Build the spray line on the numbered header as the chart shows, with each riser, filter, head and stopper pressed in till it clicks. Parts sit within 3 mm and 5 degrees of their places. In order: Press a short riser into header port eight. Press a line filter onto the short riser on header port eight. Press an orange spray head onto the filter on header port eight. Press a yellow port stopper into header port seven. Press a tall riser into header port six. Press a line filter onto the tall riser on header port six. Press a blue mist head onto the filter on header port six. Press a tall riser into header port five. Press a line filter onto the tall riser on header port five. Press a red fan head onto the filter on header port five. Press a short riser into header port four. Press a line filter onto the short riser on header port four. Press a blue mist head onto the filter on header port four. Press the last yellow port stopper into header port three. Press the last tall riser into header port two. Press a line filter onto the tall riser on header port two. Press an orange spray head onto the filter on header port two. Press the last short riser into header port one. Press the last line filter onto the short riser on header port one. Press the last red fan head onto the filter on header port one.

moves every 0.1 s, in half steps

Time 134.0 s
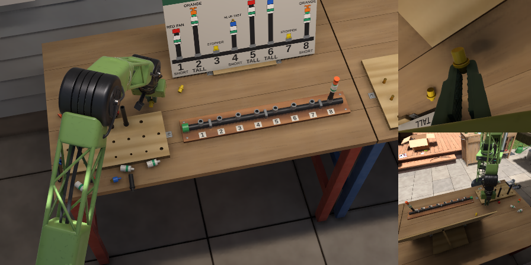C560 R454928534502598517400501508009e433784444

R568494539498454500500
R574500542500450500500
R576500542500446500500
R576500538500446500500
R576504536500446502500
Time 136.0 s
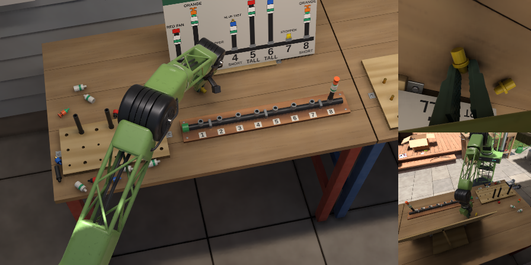C560 R493937552486598512436500423012e462817453

hold
R500490500
R500468500
R500450498498506502508
R498446496494514506500
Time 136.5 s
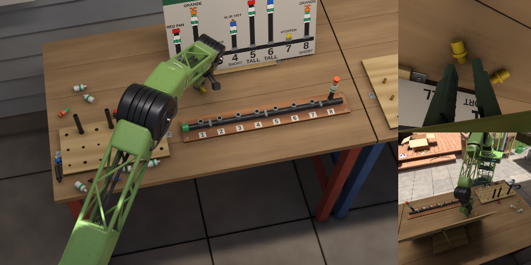C560 R493931552486598511434499425021e461813451

R495456490491524513500
R493470486487536519500
R493482484483544523500
R493492486481548523500
R493496486479548523500
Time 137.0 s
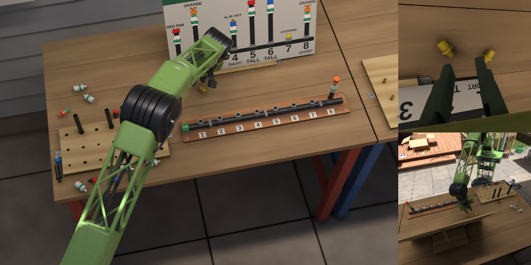C560 R491923548472596506414478453029e465813450

R493498486479546525500
R495500488479546525500
R495500490479546523500
R496500492479546523500
R496502492479546525500
